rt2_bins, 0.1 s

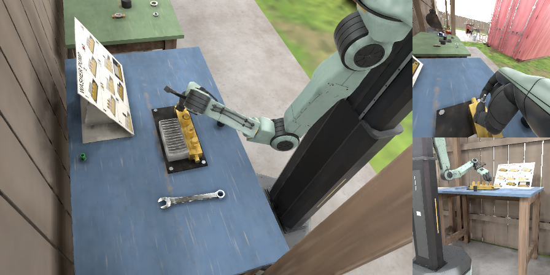R 446 -310 932, 28 -31 -91, -65 -75 6, 2, tips 22 40 128, 25 67 131, 8 54 75, -14 52 67. Base. Camera 685 479 1817, -26 -54 -80, -95 29 11

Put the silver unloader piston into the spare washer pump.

0 128 128 126 128 128 128 255 128 128 128 128 128 128 128 128 128 128 128 128 128 128 128
